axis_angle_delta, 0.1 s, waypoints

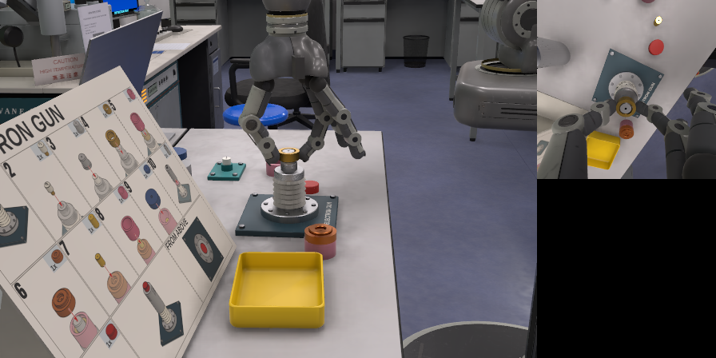R 389 488 115, 0 0 -100, -85 -53 0, 28, tips 0 -28 176, 30 100 173, 0 24 178, -30 100 174. Camera 109 1430 427, 30 -89 -34, -95 -31 -2

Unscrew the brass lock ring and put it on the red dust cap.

position: 0.0 -0.4 2.7; gripper: 1.4; thumb: 0.0 0.4 -0.2; index: 0.0 0.0 0.0; middle: 0.0 -0.7 -0.2; ring: 0.0 0.0 0.0
